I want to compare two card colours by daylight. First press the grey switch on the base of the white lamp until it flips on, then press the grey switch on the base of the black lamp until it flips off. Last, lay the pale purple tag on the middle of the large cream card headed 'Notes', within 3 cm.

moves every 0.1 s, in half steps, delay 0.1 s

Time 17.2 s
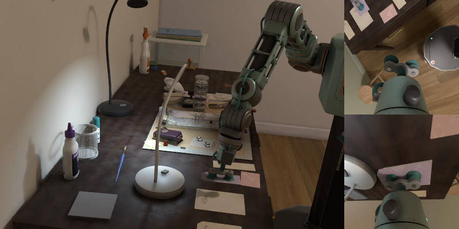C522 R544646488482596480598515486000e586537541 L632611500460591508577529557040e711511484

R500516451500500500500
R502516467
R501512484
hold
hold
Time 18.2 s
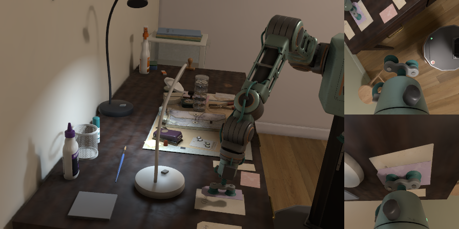C522 R544652481483596480598515486000e586546537 L632611500460591508577529557040e711512484

R500524500
R500518500
R500514500500500500530
R500508500
hold
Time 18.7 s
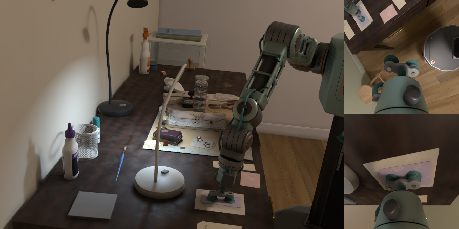C522 R544657480482596480598515486000e586549536 L632611500460591508577529557040e711511484

hold
hold
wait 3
R503484505
R507466510
R513446515497500502500
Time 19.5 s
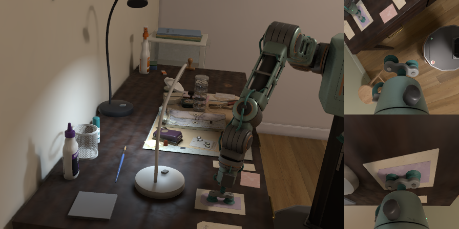C522 R544655481483597480598515486040e586546537 L632611500460591508577529557040e711512484

R520436522493500505500
R524432527491500508500
R524434527491500508500
R523442526493500507500
R520454522495500506500
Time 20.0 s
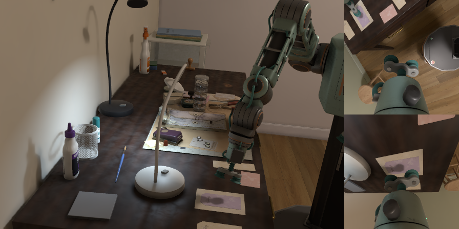C522 R549639487478594474597519485040e592530542 L632611500460591508577529557040e711512484

R514466517495500503500e513464523
R511474512497500502500e505474518
hold
R503496501
R500500500
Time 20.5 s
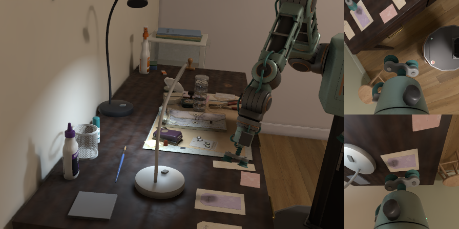C522 R553631491474592471596522484040e595521547 L632611500460591508577529557040e711511484

hold
hold
hold
hold
hold
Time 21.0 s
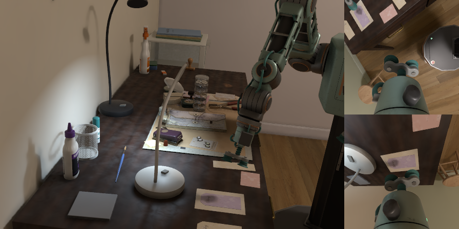C522 R553631491474592471596522484040e595521547 L632611500460591508577529557040e711511484

hold
hold
hold
hold
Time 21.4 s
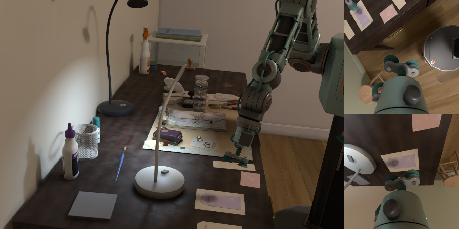C522 R553631491474592471596522484040e595521547 L632611500460591508577529557040e711511484

hold
hold
hold
hold
hold
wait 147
done
